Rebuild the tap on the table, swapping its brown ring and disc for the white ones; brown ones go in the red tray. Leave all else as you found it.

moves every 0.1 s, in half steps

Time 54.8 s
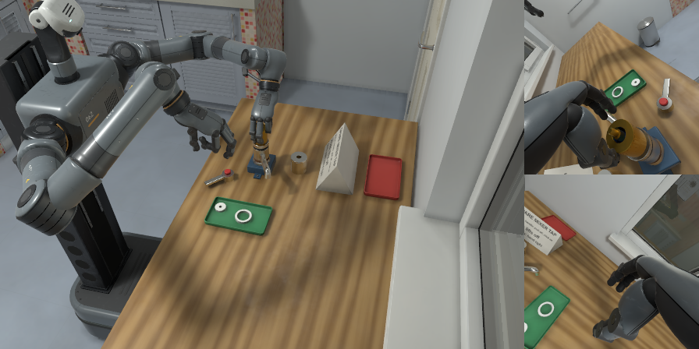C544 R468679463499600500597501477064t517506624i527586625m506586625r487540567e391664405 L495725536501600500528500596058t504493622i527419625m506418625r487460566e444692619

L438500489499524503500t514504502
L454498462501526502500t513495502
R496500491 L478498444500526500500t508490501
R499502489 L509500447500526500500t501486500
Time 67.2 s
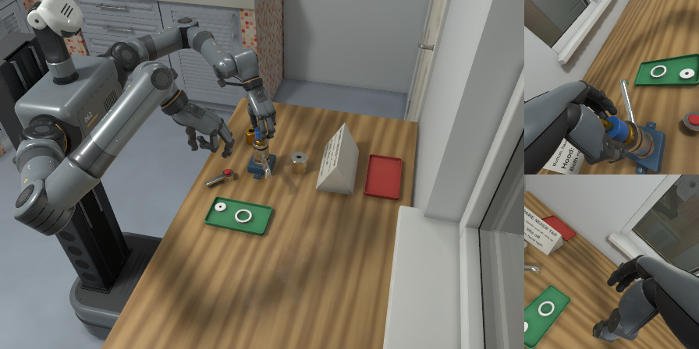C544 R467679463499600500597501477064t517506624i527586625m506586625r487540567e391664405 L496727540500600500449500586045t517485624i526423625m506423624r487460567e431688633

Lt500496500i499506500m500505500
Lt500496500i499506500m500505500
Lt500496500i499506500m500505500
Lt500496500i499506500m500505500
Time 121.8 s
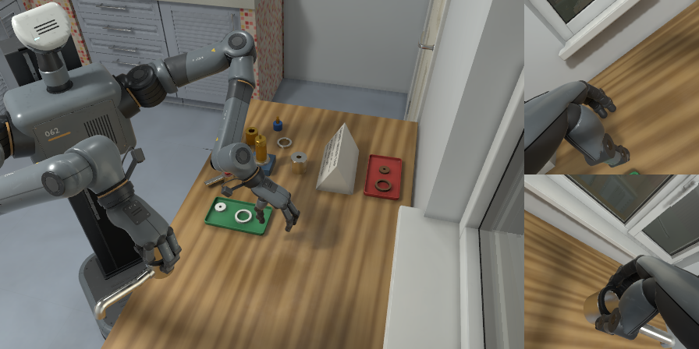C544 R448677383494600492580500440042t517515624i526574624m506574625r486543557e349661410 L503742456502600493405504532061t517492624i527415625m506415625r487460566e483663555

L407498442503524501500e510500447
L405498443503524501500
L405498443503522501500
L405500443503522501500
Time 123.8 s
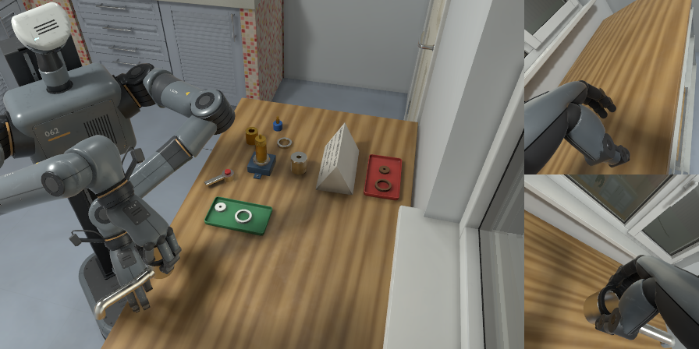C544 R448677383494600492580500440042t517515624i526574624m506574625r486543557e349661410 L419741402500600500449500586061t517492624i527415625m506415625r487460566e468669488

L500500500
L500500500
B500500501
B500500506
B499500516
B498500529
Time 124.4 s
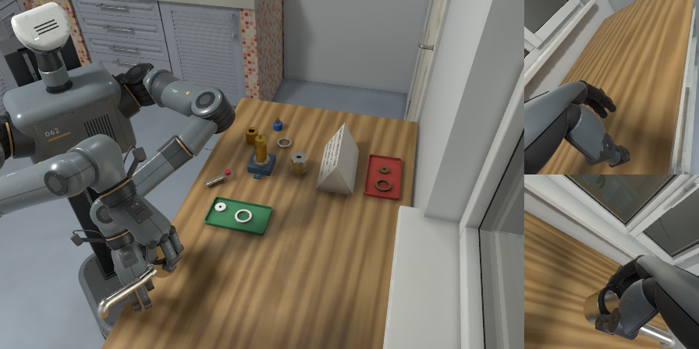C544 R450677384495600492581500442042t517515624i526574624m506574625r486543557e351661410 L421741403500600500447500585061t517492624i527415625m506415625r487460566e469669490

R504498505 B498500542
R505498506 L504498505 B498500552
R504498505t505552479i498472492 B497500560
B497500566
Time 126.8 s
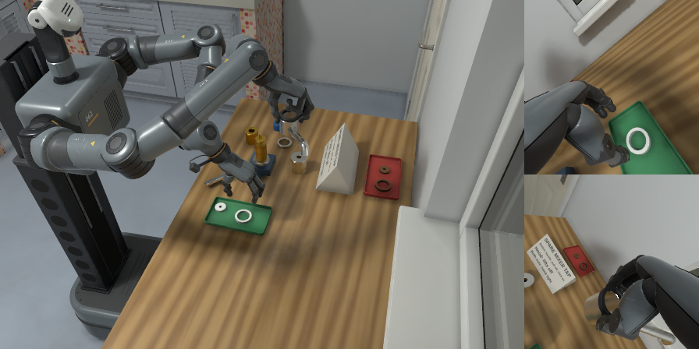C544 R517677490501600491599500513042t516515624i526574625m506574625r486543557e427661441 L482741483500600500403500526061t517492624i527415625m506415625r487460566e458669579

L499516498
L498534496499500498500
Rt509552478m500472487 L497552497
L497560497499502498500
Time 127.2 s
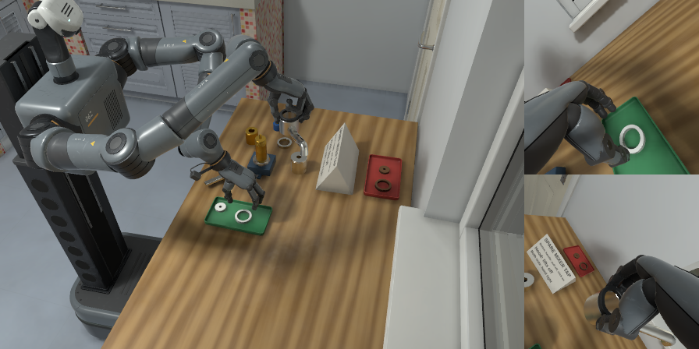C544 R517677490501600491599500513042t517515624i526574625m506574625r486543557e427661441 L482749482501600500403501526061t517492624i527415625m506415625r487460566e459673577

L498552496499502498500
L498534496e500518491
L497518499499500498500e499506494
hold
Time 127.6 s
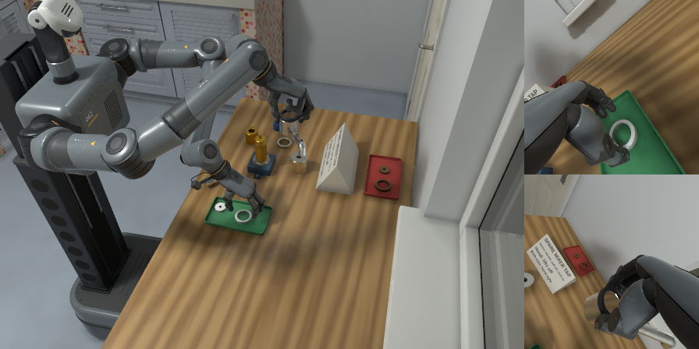C544 R517677490501600491599500513042t518515624i526574625m506574625r486543557e427661441 L482756482502600500404502527061t517492624i527415625m506415625r487460566e459678576

hold
hold
L498510501
L498520501
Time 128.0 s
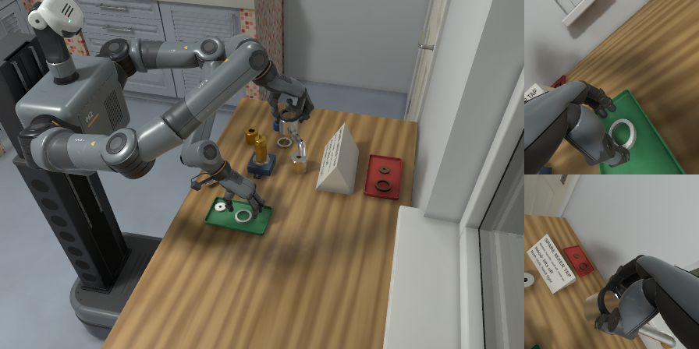C544 R517677490501600491599500513042t518515624i526574625m506574625r486543557e427661441 L481758482502600499404502527061t517492624i527415625m506415625r487460566e459678576

L498524501
L498522501
L497518499
L498510501
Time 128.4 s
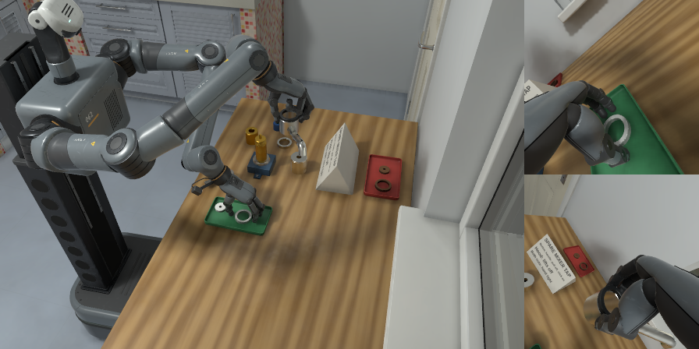C544 R517677490501600491599500513042t518515624i526574625m506574625r486543557e427661441 L481762482502600499404502527061t516492624i527415625m506415625r487460566e459681575

L500504500
hold
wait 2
Lt501496500i500505500m500505500
Rt505552478i498472491 L499502503
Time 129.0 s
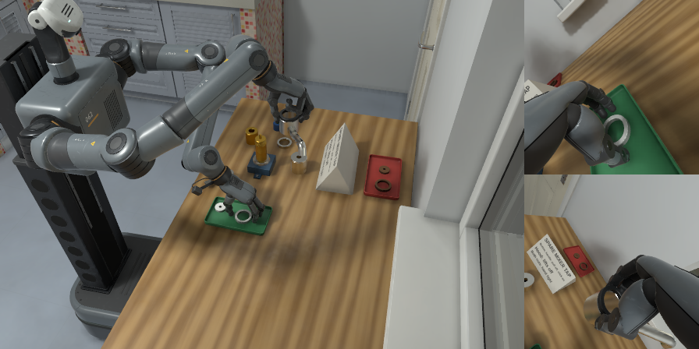C544 R517677490501600491599500513042t518515624i526574625m506574625r486543557e427661441 L481762482501600499404502527061t516492624i527415625m506415625r487460566e459681575

Li500505500m500505500
Lt500496500i500505500m500505500
Lt500496500i500505500m500505500
Li500505500m500505500
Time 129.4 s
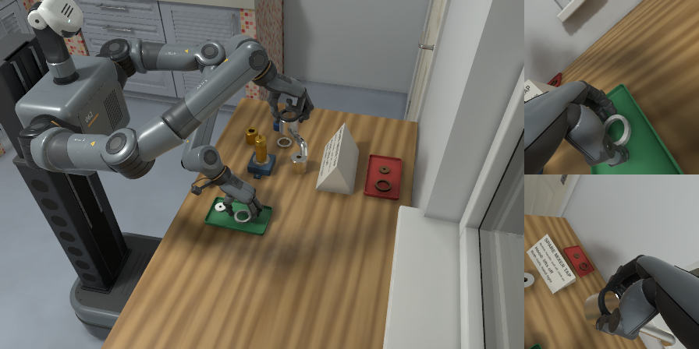C544 R517677490501600491599500513042t516515624i526574625m506574625r486543557e427661441 L481762482501600499404501527051t516491624i526423625m506423625r487460566e459681575

Lt500495500i499505500m500505500
Li499505500m500505500
Lt500499500i499506500m500505500
Lt501495500i500502500m500501500
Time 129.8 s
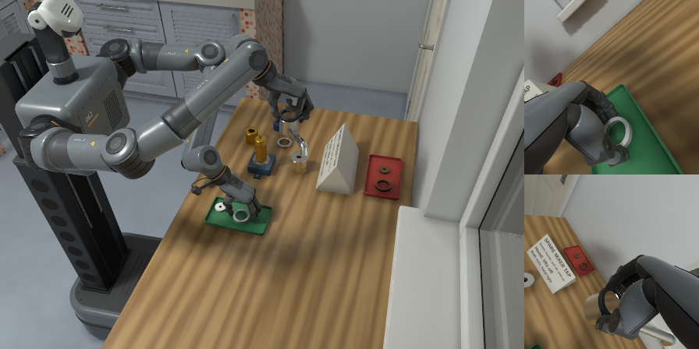C544 R517677490501600491599500513042t516515624i526574625m506574625r486543557e427661441 L481762482501600499404502527047t516492624i526428625m506428625r487460566e459681575

L500500500t501488499i500503499m500502499r500500497
L500496500t501483498i500504498m500504498
L500492500t501485499r500500497
L501486502t501485499i499509499m500508498r500500497
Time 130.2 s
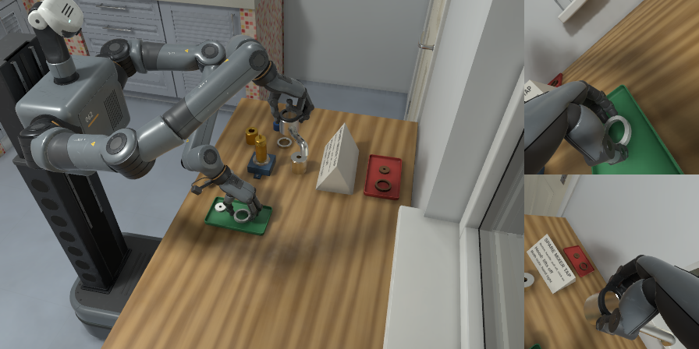C544 R517677490501600491599500513042t516515624i526574625m506574625r486543557e427661441 L481761482502600499404502527045t517488623i526427624m506426625r487460563e459681575

L500482500r500500497
L500478500r500500497e503482501
L500468504e502472508
L501456511r500499497
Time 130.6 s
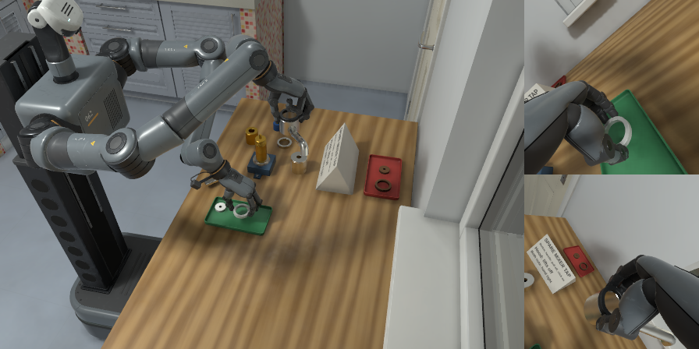C544 R517677490501600491599500513042t516515624i526574625m506574625r486543557e427660441 L481755483502600499404502527045t516489624i526428625m506427625r487460560e459677576

L508444532
L513436556500502500500
L518438577501502502500r500499499
L523442587e478456590
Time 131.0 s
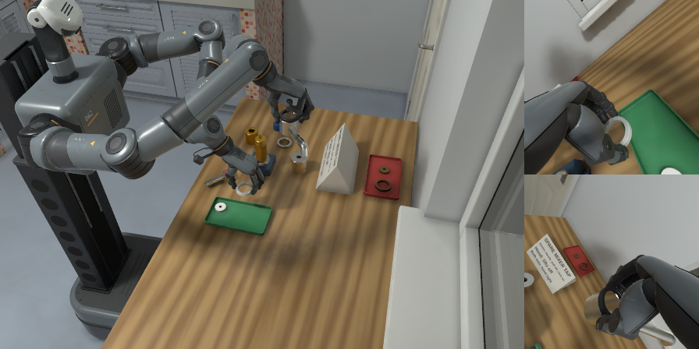C544 R517677490501600491599500513042t516515624i526574625m506574625r486543557e427660440 L485742496501600499404502528045t516489624i526428625m506428625r487458557e457670589

L522448591e470458591
Rt508552478 L522450591503502501500e463464590
L522450591e456468586
L523452593e450470583
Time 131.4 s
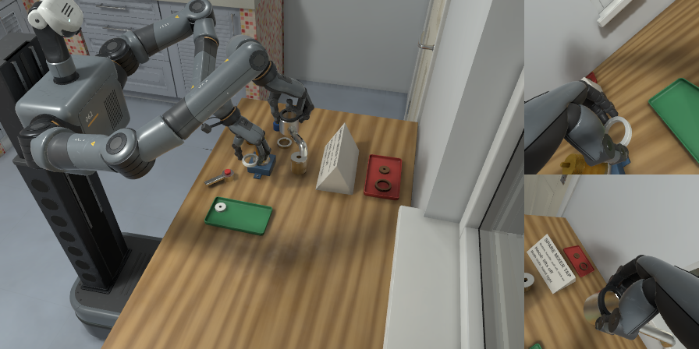C544 R517677490501600491599500513042t517515624i526574625m506574625r486543557e427661441 L490731516501600500404501529045t516489624i526428625m506428625r487458557e449662609

L522452591501502502500e444474579
L523454588e441478572
L521466583e446486558
L518482573e452492549
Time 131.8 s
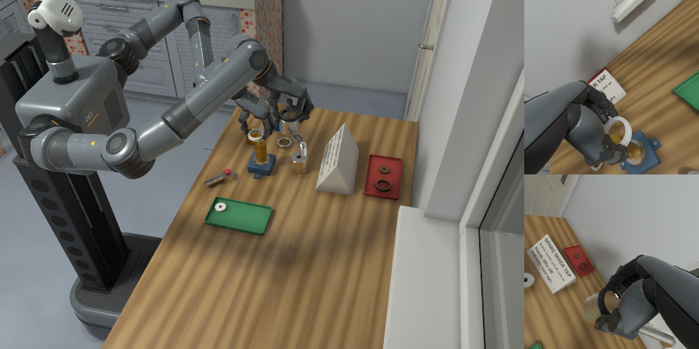C544 R517677490501600491599500513042t517515624i526574625m506574625r486543557e427661441 L494723535501600500404501529045t516489624i526428625m506428625r487458557e436657624

L514506549
L507526525
L502530510
L502524504
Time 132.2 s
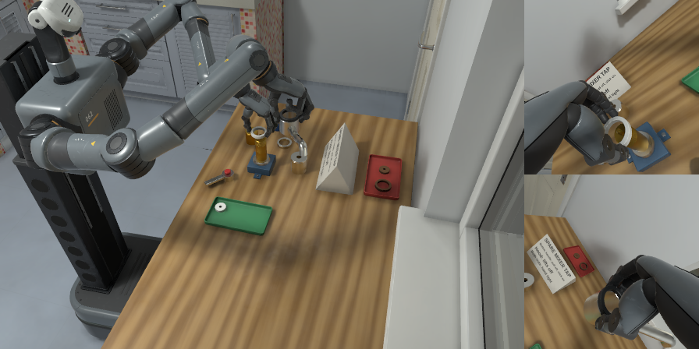C544 R517677490501600491599500513042t517515624i526574625m506574625r486543557e427661441 L496727540500600500404500529045t516489624i526428625m506428625r487458557e433658628

L500512500500502500500
hold
L498500501500500500500
hold
L502500499501500502500
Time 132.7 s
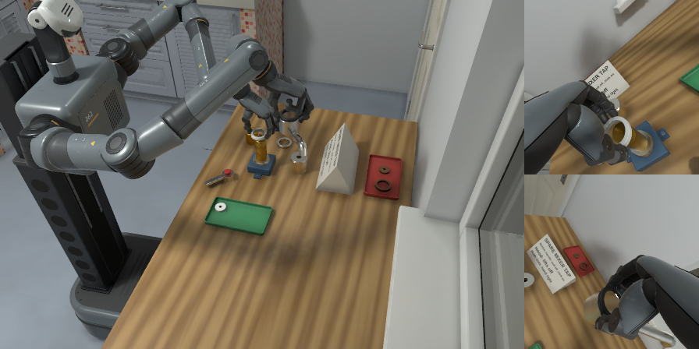C544 R517677490501600491599500513042t517515624i526574625m506574625r486543557e427661441 L495728540500600500405500530045t516489624i526428625m506428625r487458557e433659628

L513504494503500512500
L520508491506500522500
L515510493504500518500
L505510496
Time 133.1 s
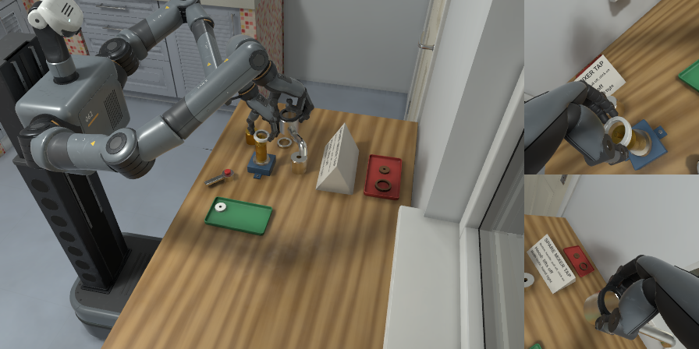C544 R517677490501600491599500513042t517515624i526574625m506574625r486543557e427661441 L498730539490599503405489530045t516489624i526428625m506428625r487458557e437658624

L494508501
L489504505
L491504504498500496500
L496506502499500494500
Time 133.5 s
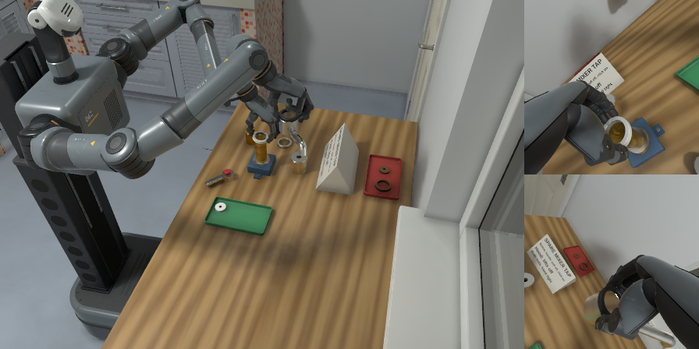C544 R517677490501600491599500513042t517515624i526574625m506574625r486543557e427661441 L497731539489599503405489530045t516489624i526428625m506428625r487458557e437659625

L498508501498500490500
L498510501497500488500
L496510502497500488500
L498512501495500489500
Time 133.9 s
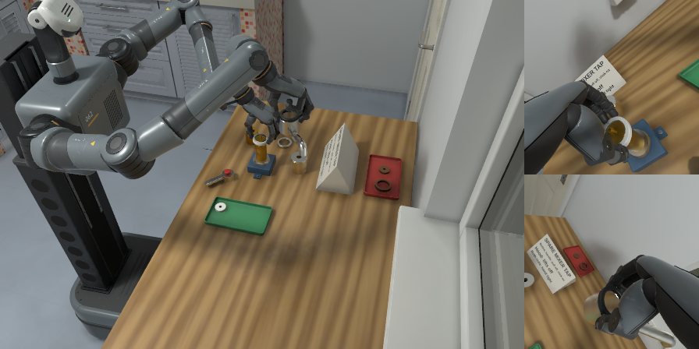C544 R517677490501600491599500513042t517515624i526574625m506574625r486543557e427661441 L497733539497600501405497530045t516489624i526428625m506428624r487458557e436661626

L499526498497500493500
L500542500e509514496
L500550500e512514492
L500550500
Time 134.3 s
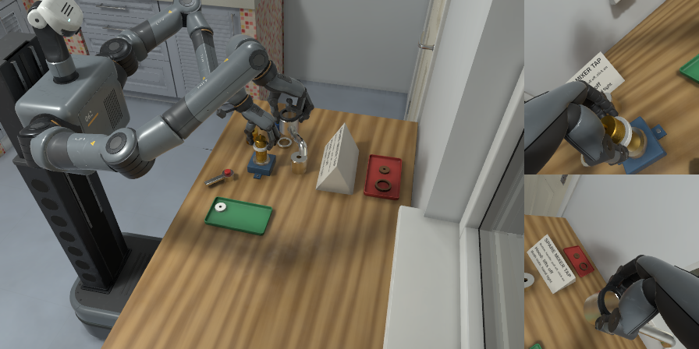C544 R517677490501600491599500513042t517515624i526574625m506574625r486543557e427661441 L497741539500600499405501530045t516490624i526428625m506428624r487458557e437664626

L500548500
L500544500
L500532500
L500518500
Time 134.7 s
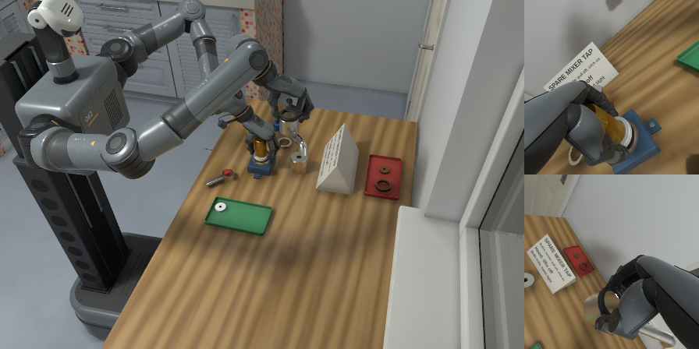C544 R517677490501600491599500513042t517515624i526574625m506574625r486543557e427661441 L497751539500600499405500530045t516490624i526429625m506428624r487458557e439669625

L500508500
hold
hold
hold
L500498500t500492499i500503499m500503499
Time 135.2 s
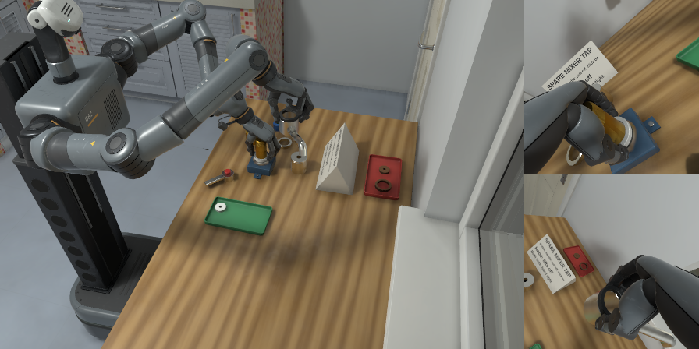C544 R517677490501600491599500513042t517515624i526574625m506574625r486543557e427661441 L497752539501600499405501530045t516490624i526429625m506428624r487458557e439669625

Lt500499500i500500501m500501500
L500496500t500501500i500499500m500499500
L500492500t500501500i500499500m500498500
L500480500t500502500i500498499m500498500
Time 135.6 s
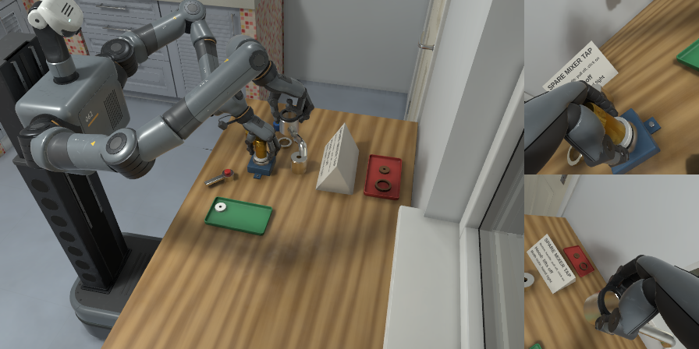C544 R517677490501600491599500513042t517515624i526574625m506574625r486543557e427661441 L497751539500600499405501530049t516492624i526427625m506426625r487458557e439669625

L500466500t500502500i500497500m500497500
L498446501t501507500i501488500m500489500r500501503
L497428499t501504500i501488500m500489500r500501505
L498416501t501500500r500501505e481458507
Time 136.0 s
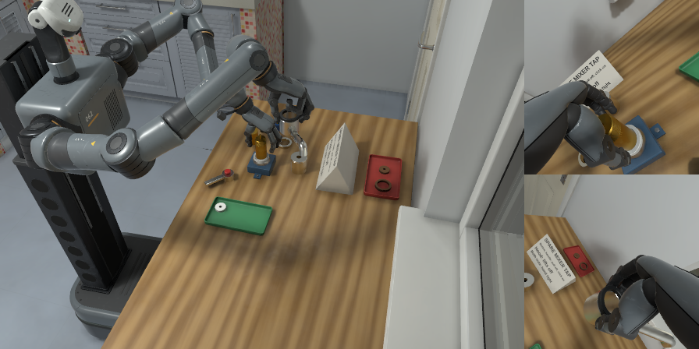C544 R517677490501600491599500513042t517515624i526574625m506574625r486543557e427661441 L497740539501600499405501530064t517497624i527417625m506417625r487459560e436664627

R496500502 L500412500t500496500r500501506
R492508512 L501426502t500496500
R488518527 L503448507r500500503
R480532551 L513482523
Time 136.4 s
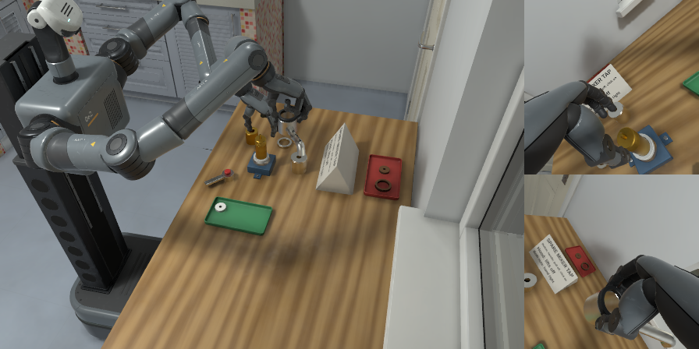C544 R515679492501600491599500513042t517515624i526574625m506574625r486543557e427661441 L497724540500600499405501530063t517493624i527414625m506414625r487460566e433658628

R473544570t506552478 L524512537r500500501
R467554581 L532542549500498500500
R463558588 L534562555
R462560588 L536572558499500498500
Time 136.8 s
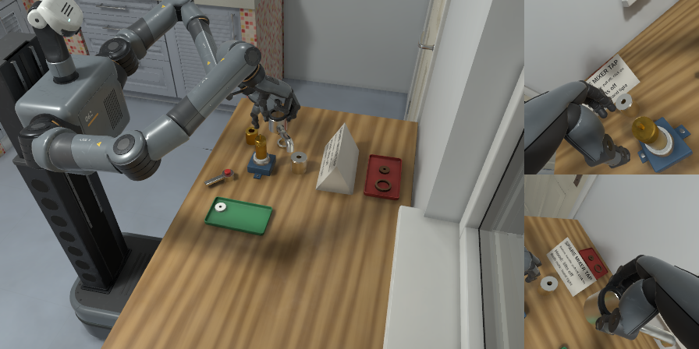C544 R508690509501600490599500513042t517515624i526574625m506574625r486543557e429665444 L503732550500600500404500529062t517493624i527414625m506414625r487460567e430660631

R462560588 L539574559
R462560588 L536576558499498498500e502520504
R463560586 L534572555
R465566580 L529560548
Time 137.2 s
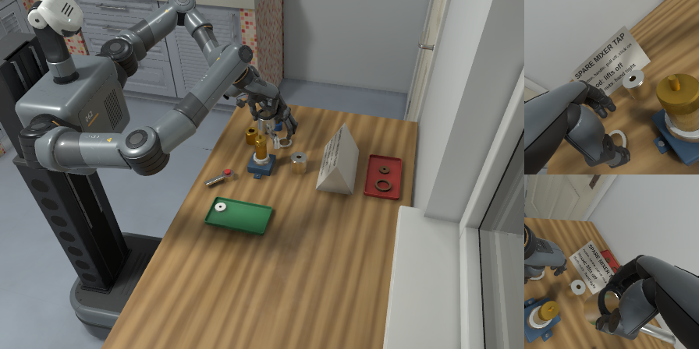C544 R501702526501600490599500513042t517515624i526574625m506574625r486543557e432668452 L510746561501600499404501529062t517493624i527414625m506414625r487460567e430665632

R468570570e512528541 L525548539
R478566548e509532529 L517534527
R488556526e506530517 L509524515501498497500
R495540509e503522507 L505510506
